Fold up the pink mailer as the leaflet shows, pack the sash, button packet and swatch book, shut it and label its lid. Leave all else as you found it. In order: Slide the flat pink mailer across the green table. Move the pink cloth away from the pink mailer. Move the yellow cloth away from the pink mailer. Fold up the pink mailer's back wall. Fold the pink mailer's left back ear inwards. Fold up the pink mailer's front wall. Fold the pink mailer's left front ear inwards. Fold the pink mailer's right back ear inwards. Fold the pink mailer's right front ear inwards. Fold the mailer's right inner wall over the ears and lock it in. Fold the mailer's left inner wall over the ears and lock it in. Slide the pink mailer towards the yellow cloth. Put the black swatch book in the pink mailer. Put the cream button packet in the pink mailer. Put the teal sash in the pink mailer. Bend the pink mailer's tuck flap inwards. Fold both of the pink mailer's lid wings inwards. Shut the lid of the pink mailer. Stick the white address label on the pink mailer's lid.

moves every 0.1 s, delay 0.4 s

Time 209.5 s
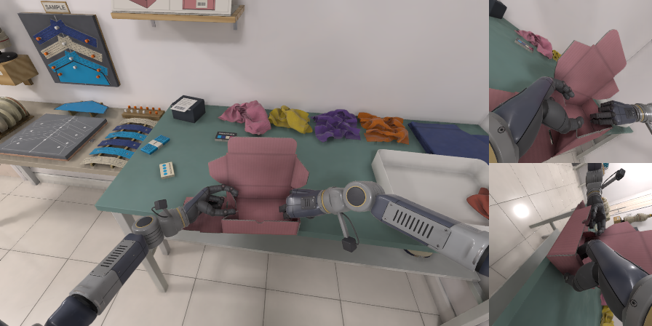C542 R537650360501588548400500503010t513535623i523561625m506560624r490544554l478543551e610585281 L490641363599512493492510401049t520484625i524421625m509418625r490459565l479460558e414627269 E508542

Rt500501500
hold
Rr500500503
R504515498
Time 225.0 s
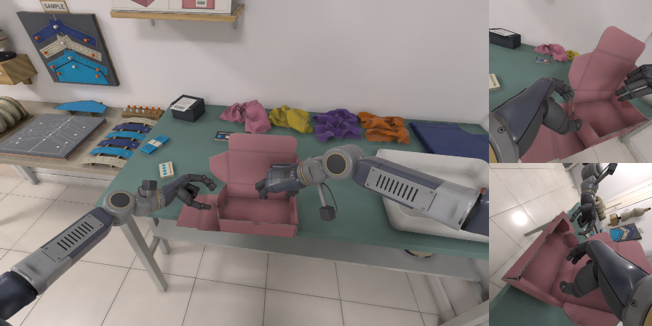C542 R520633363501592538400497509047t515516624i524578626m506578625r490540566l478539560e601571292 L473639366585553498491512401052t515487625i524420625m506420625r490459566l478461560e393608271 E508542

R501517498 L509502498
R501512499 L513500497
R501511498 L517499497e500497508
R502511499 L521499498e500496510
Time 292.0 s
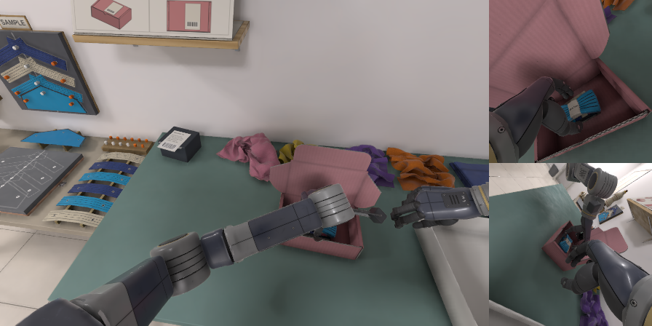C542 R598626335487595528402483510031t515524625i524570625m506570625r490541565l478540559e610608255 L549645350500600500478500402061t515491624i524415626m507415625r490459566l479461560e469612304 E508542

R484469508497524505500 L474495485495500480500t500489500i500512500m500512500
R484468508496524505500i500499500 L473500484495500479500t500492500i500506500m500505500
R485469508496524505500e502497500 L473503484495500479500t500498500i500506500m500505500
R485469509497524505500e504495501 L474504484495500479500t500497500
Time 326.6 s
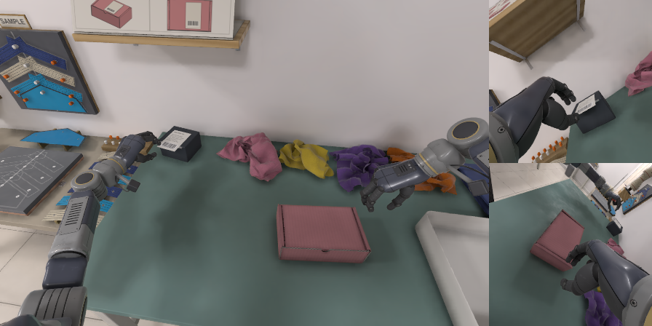C542 R588627349500600500400500506036t515521625i524572625m506572625r490540566l479539559e616572275 L423629410529562573478579442024t515473625i523433625m506433625r490460566l478461560e416622283 E508542

R501500500
hold
hold
L500499499
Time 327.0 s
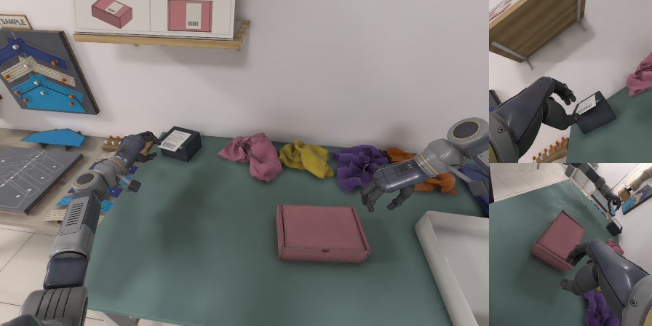C542 R588627349500600500400500506036t515521625i524572625m506572625r490540566l479539559e616572275 L423629410528561574478579443024t515473625i523433625m506433625r490460566l478461560e416622284 E508542

hold
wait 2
L500498499e490494500
Le484491498
Le485491499
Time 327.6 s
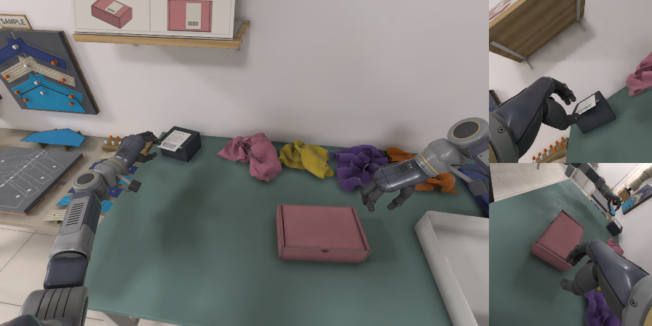C542 R588627349500600500400500506036t515521625i524572625m506572625r490540566l479539559e616572275 L423629410528561574478579443024t515473625i523433625m506433625r490460566l478461560e416622284 E508542

Le486491500
Le487491500
Le488491501
hold
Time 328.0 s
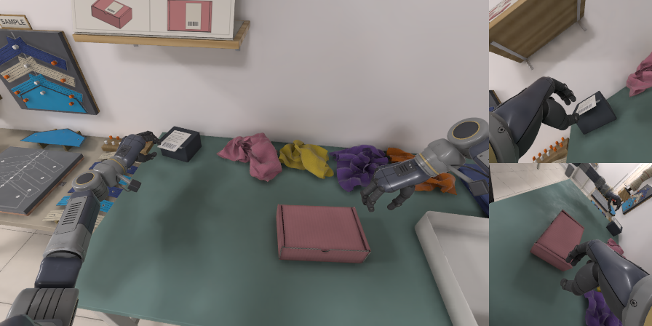C542 R588627349500600500400500506036t515521625i524572625m506572625r490540566l479539559e616572275 L423629410528561574478579443024t515473625i523433625m506433625r490460566l478461560e413620283 E508542

hold
hold
L504512508
L507523517t500498500i500501500
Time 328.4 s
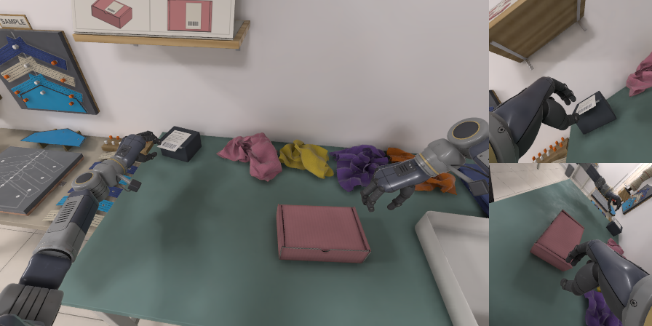C542 R588627349500600500400500506036t515521625i524572625m506572625r490540566l479539559e616572275 L423629410528561574478579443024t515473625i523433625m506433625r490460566l478461560e407617282 E508542

L510520521t500494498i500503499m500503499r500500499l501500499
L509510521500500501500t500495500i500504500m500504500r500500499l501500500
L508503517t500497500i500501500m500501500
L506499512500500500500t501494498i500502499m500502499r500500498l500500499
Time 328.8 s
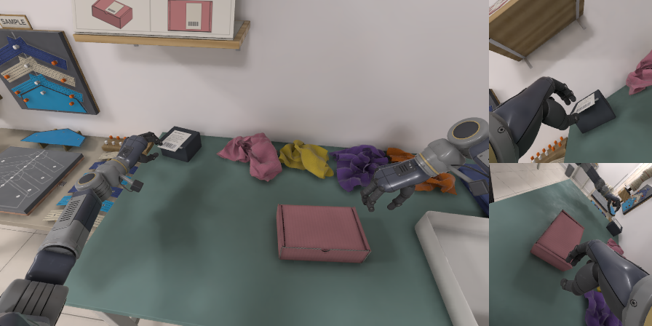C542 R588627349500600500400500506036t515521625i524572625m506572625r490540566l479539559e616572276 L424633413529561574478579443024t515473625i523433625m506433625r490460566l478461560e408616284 E508542

L503499505t500499500i500501500m500501500r500500501l500499500e509495511
L501499501t500495498i500504499m500504499r500500499l500500499e506499505
Lt500503501i500498501m500499501r500500501l500500501
Lt500496499i500501499m500502499r500500499l500500499
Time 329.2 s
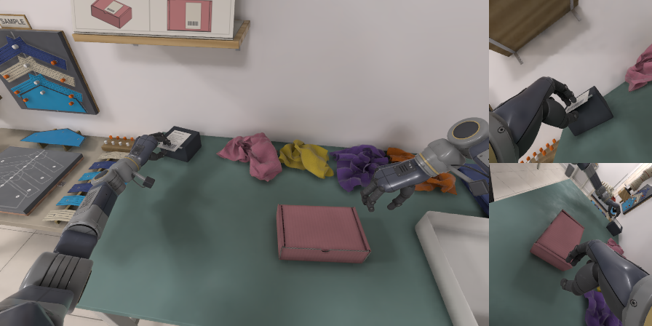C542 R588627349500600500400500506036t515521625i524572625m506572625r490540566l479539559e616572275 L428637422529562573478579443017t515468624i523436625m506436625r490460566l479461560e416613294 E508542

Lt500500502i500503501m500504501r500500501l500500501
Lt500499501i500504500m500504500
Lt500499501m500504501
L500499498t500496500i500505500m500505500
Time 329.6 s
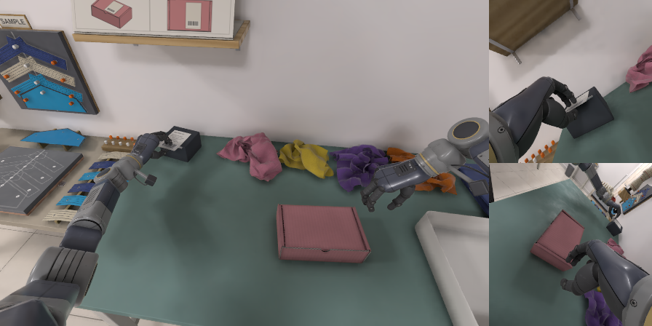C542 R588627349500600500400500506036t515521625i524572625m506572625r490540566l479539559e616572275 L428637423529562573478579443012t515465623i523438625m506438625r490460565l479461559e418612297 E508542

Lt500495500m500505500
Li500504500m500505500
Lt500495500i500506500m500501500
Lt500495498i499503499m499504498l500500499
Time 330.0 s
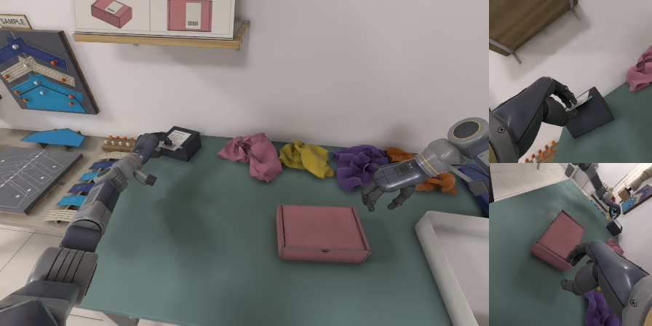C542 R588627349500600500400500506036t515521625i524572625m506572625r490540566l479539559e616572275 L428637423529562573478579443007t515464624i523441625m506442625r490460566l479461560e418612297 E508542

Lt501489496i499505498m499506497r500500497l501500497
Lt501485493i498506496m499508495
Lt502486495m500508496r500500497
Lt501489496i498507497r500500497l501500497
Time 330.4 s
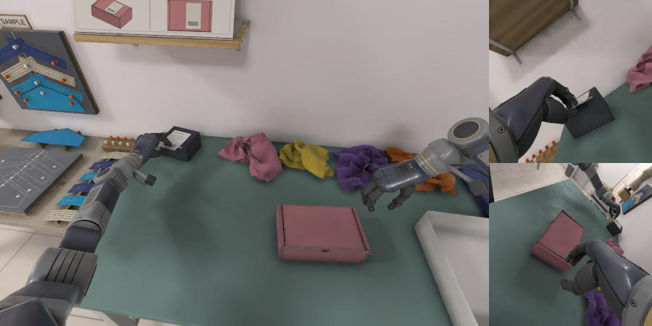C542 R588627349500600500400500506036t515521625i524572625m506572625r490540566l479539559e616572276 L428637423529561574478579443002t515462625i524445626m507444626r490460566l479461560e418613297 E508542

Lr500500497
hold
L500501498r500500497l500500498
L500494498l500500498
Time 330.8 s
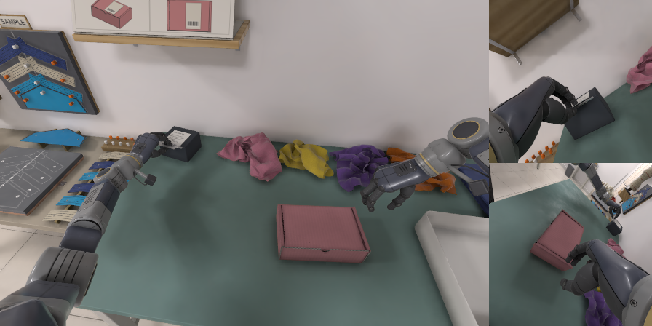C542 R588627349500600500400500506036t515521625i524572625m506572625r490540566l479539559e616572276 L428636423529561574478579443000t515458623i524445625m506444625r490460563l479461557e418613297 E508542

L499487498
L499482497r500499498l500499498
L498480495
L498481495
